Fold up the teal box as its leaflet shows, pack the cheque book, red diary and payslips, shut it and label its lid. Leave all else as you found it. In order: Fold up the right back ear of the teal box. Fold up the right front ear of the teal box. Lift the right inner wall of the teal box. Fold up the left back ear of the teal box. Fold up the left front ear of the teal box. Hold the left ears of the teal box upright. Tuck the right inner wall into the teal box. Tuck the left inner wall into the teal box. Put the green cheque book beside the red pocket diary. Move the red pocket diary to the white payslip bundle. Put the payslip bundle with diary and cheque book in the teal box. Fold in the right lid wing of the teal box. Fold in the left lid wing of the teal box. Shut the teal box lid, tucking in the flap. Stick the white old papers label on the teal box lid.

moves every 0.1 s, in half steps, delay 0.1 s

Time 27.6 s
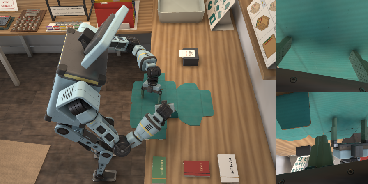C548 R515848526506570571400507501000e451844456 L494872560485595471590501456110e467818645

R413508441501488489500
R413510441499486488500
R414512444498486490500
R415520447500488491500
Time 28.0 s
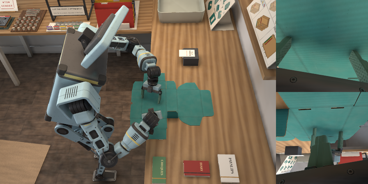C548 R496849514505570571402516492000e433847442 L494872560485595471590501456110e467818645

R417534452502490492500
R422554464500494496500
R431570477499496497500
R441580487
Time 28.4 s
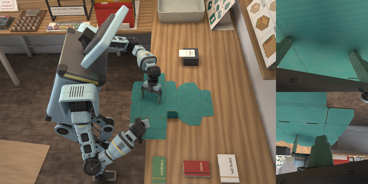C548 R478856504505570572403521486000e411845432 L494872560485595471590501456110e467818645

R454586494
R471580503
R487564511
R500536527
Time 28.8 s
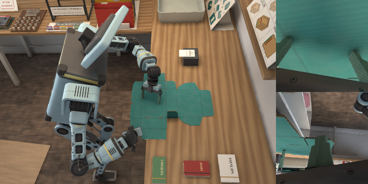C548 R468874503505570572404522485000e396845432 L494872560485595471590501456110e467818645

R502510539
R504482536
R504460531
R502444530
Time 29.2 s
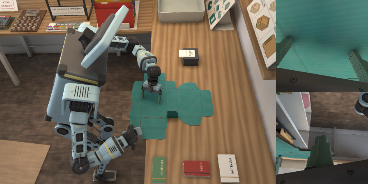C548 R468877509505570571404522485000e397847436 L494872561485595472590501456110e467818645

R502434530
R505436539
R505446550
R505462564
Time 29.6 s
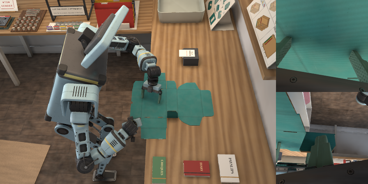C548 R469864516505570571404522485000e403849439 L495872561485595472590501456110e467818645

R505482573
R506504575
R506522571
R503542558
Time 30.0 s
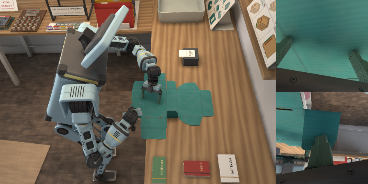C548 R470860531504570571404522485000e412854449 L495872561485595472590501456110e467818645

R504554545
R502548526
R500532509
R500516500
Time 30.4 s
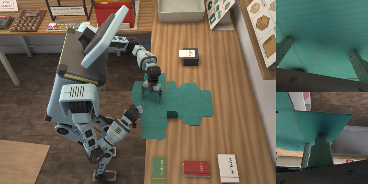C548 R470869541504570571404522485000e411857456 L495872561485595472590501456110e467818645

R501500498
R502460496
R501418494
R502398488
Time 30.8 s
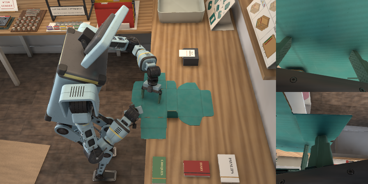C548 R470868541504570571404522485000e412857456 L495872561485595472590501456110e467818645

R502404474498500499500
R505434444496500500500
R505466412495500502500
R507486395493500501500
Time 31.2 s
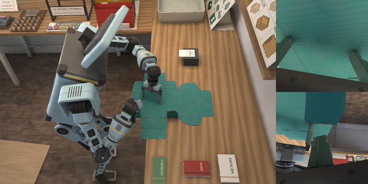C548 R471849534505571570404522485000e421855455 L495872561485595472590501456110e467818645

R506496393493498501500
R508500394493498501500
R508504394492500503500e467468438
R510514395492500503500e462470447
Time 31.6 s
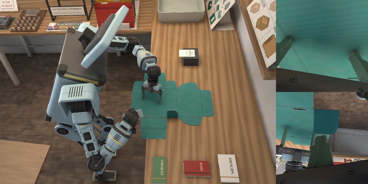C548 R472847511504575566404521483000e417849439 L495872561485595472590501456110e467818645

R512526398491500500500e461470455
R519548411491500500500e463476467
R524568424490500502500e469486482
R525584439492500503500
